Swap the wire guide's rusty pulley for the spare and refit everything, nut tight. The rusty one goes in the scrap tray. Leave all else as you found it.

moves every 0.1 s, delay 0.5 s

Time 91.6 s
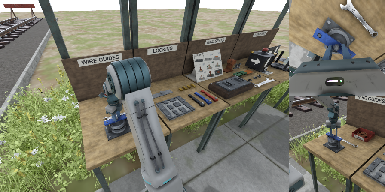C537 R455652390500600500538500593031e489542325

R494481509500461499500
R493490512500453499500
R492497512501450499500
R492503513500448500500
R492505513500448500514e507511519
R492508513500448499500e507512521
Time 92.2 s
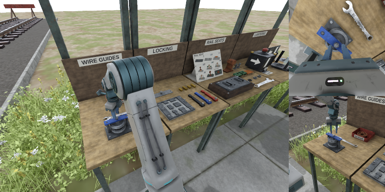C537 R454645391500600500520500598031e490541324

R492510513500448499500e506514521
R491512513499448500500
R492513512496449501500
R493512510491452500500
R494512508487454498500
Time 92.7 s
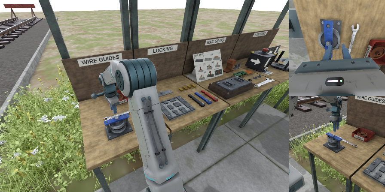C537 R450643397500600500435500576033e493544331

R496512507484457495500
R497511506483460492500
R498510506483462489500
R499510507485464487500
R500509508487466485500
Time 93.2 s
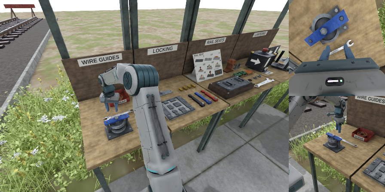C537 R446649404501600493400500493045e495555344

R501508508489467483500
R500508509492467483500
R499508511494466483500
R499508513497466484500
R498510514499466485500
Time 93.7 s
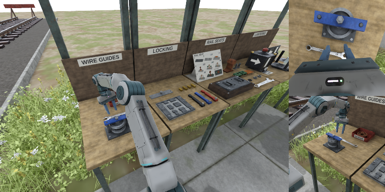C537 R445655407528592473431500428045e482579357

R497511515501465488500
R495514516502466491500e498482492
R495515513501472495500
R496515509501480498500
R498510504501490500500
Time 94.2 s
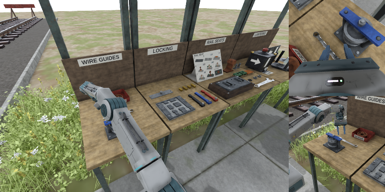C537 R445659413566574490485500401045e464597355

R499504501500497500500
hold
R500500500
hold
hold
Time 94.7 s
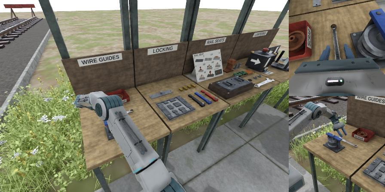C537 R443667420571564529538500407045e462591351

hold
R506507503500499500500
R512514506
R516519507
R515518507
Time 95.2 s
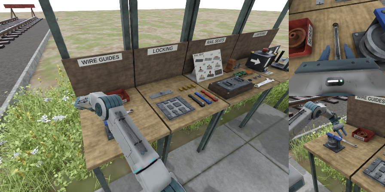C537 R442668420570564531540500408045e462591351

R513514506
R509510504
R505505502
hold
R500500500
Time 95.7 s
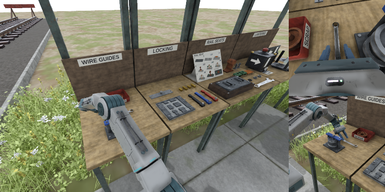C537 R447674422570564531541500409045e463592352

R499500500500500500460
R499500500500500500460
R500500500500500500470
hold
hold
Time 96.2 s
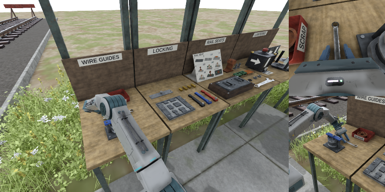C537 R451677424570564531541500409045e465593354

hold
R500486499500499500500
R500472497500498500500
R500456492501495500500
R500448486500491500500e516449484
R499447477500484500500e522439476
R500452470500479500500
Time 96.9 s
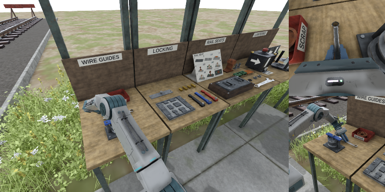C537 R450677424570564531541500409019e465593354

R498461463500474499500
R497469458500471499500
R497477455500470500500
R497482454500469500500
R496487454500470499500
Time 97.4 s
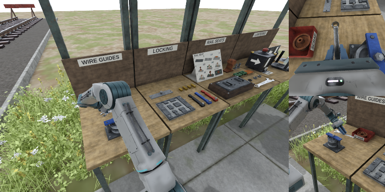C537 R450653416562564544558500418019e471571346

R496492455499471499500
R497501465499478499500
R499508477500485500500
R498508489500493500500
hold
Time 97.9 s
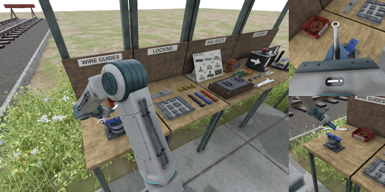C537 R448639394530564571592501461019e486543324

hold
hold
R500500500500500500500
R500500500
hold
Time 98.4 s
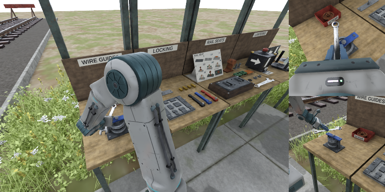C537 R447640381508564576599500489019e493534310

hold
R503496512
R506493526
R510490540
R511487548e510504515
R512486554
R513488555
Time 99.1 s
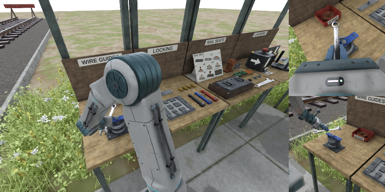C537 R447640381508564576599500489019e493534311

R512492552
R510497546
R507507533
R504516518
R501526507
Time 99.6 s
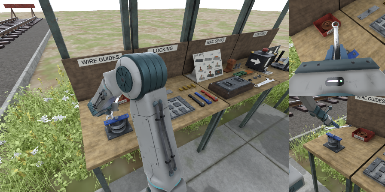C537 R452635405508565576599500489019e496536317

R500532502
R499530500
R500520499
R500509498
R500503499
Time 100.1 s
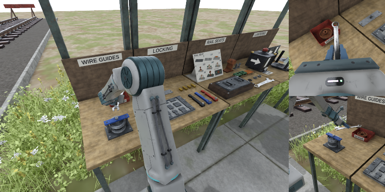C537 R456638423508564576599500489019e497541328

hold
hold
hold
hold
hold
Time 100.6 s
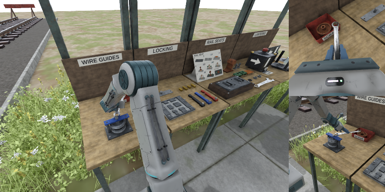C537 R456649423508564576599501489019e494547334

hold
R500498499
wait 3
R501500499
R501500497
R501500495
R501499494
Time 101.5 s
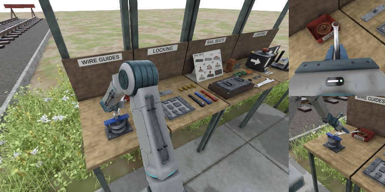C537 R456649422508564576599500489019e494547334

R501499493
R501500493
R501500494
R502499494
R502499494
R501500494
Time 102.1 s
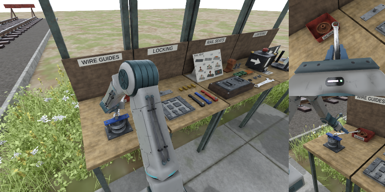C537 R456649420508564576599500489019e494546333

R501500494
R501500494
R501499495
R501499497
hold
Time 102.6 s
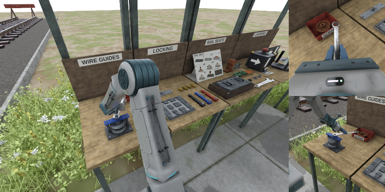C537 R457649417508564576599501489019e494545331

hold
R504500499500504500500
R508500499500508500500
R512499498500512500500
R517499496500516500500
R519499495500518500500e497504505
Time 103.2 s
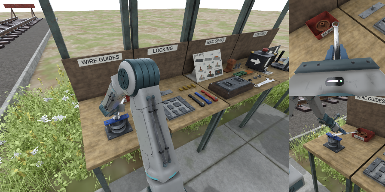C537 R457649415508564576599501489019e494544330

R520499493500519500500
R520500491500519499500
R520500490500519499500
R520500488499520499500
R520500487499520500500
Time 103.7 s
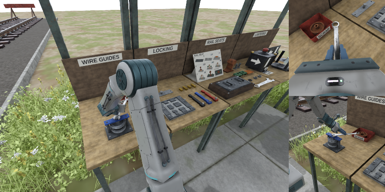C537 R461649414520564574596501473019e493545330

R520500485499520500500
R520500484499520499500
R519500482499520499500
R518500481499519499500
R516500482499516499500
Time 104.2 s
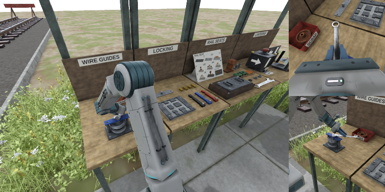C537 R469649411542564564583501444019e491547332

R513500484498513499500
R511500487498509498500
R508500490
R508500491498503498500
hold
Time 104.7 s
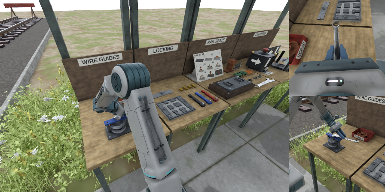C537 R476649405560565547561502421019e489549334

R507500492498502498500
R504500497498499498500
R502500502498497498500
R503500505498497498500
R506500508
R509500510
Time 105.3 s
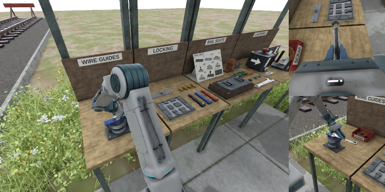C537 R477649403564565541552503415019e488550334

R511499511
R511499512
R510497511
R507493509
R505488506
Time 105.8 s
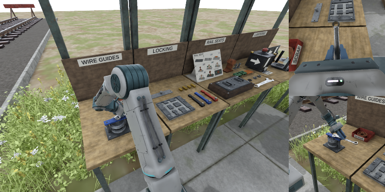C537 R477649405564564542555500416019e487551336

R503483503
R500482502
R490492504500501500500
R478506507500503500500e490516513
R465517512500505500500
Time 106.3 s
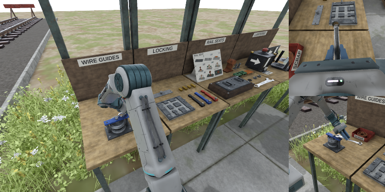C537 R483648411564564542555500417019e490551337

R458522515500506500500
R455527516501506500500
R456532516501505500500
R463536514500505500500
R470538511500504500500
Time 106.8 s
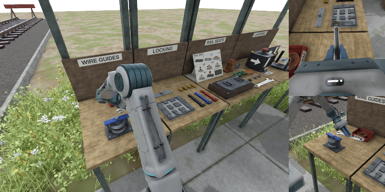C537 R479644414565565541553500415019e489552338

R479539507
R486537505501501501500
R493528503
R497519501500500500526
R500509500
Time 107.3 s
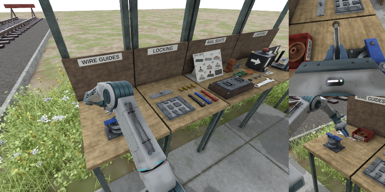C537 R457659421569564533544500410019e472575350

R500502500500500500500
hold
hold
hold
R502488497
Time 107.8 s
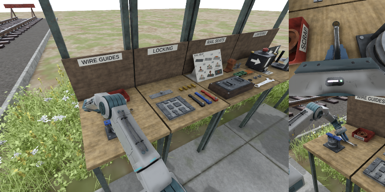C537 R450676424570564532541500409022e465592353

R504475494
R506460489e513466493
R508453484500500500535
R510449480
R512448477
R512447476
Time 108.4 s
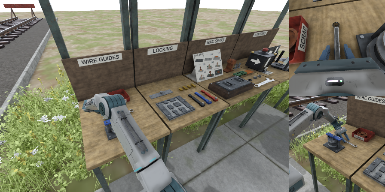C537 R451675423570564532541500409045e465591353

R512448476
R511449476
R511452477
R510461481e517475481
R508471486
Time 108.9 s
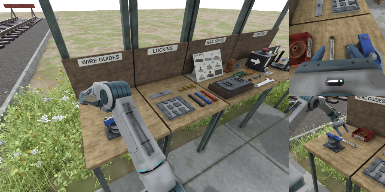C537 R455651415569564532542501409080e473569346

R504485493
hold
hold
hold
hold
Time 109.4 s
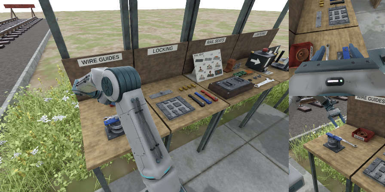C537 R460625403569564532542501409080e482550333

hold
hold
hold
hold
hold
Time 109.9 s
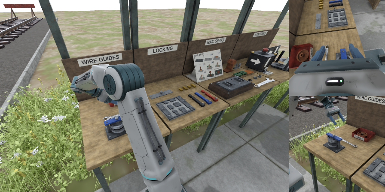C537 R461621401570564532541500409080e484548331

hold
hold
hold
hold
hold
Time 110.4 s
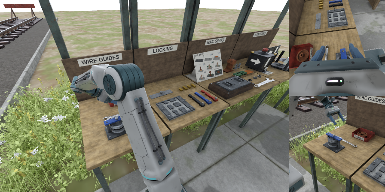C537 R461621401570564532541500409080e484548331

hold
hold
hold
hold
hold
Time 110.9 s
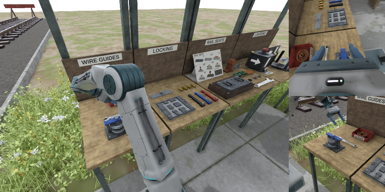C537 R461621401570564532541500409080e484548331

done
